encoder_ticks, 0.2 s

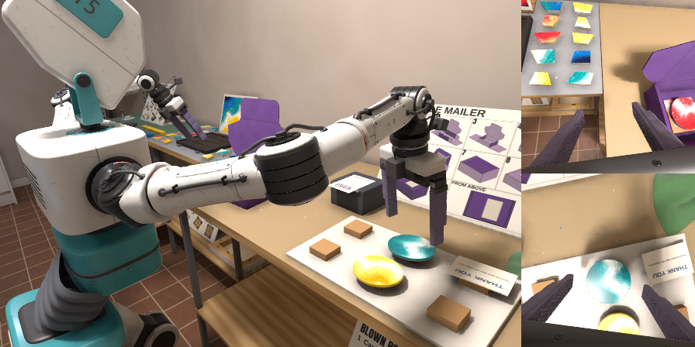R joints 125 66 -120 70 99 -90 25, 504 -541 88, 13 -6 -99, -40 -92 0, 120. L joints 138 68 -116 115 98 -73 50, 494 286 161, 49 -15 -86, 2 -98 18, 84. Torso joints 205. Base. Camera -133 -814 460, 60 72 -35, 74 -66 -8
3472,2794,681,2848,3172,1027,2334,120,3615,2818,729,3358,3166,1220,2620,84,205,0,0,2048

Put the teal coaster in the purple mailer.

3432,2808,681,2863,3164,1069,2339,120,3615,2818,729,3358,3166,1220,2620,84,205,0,0,2048
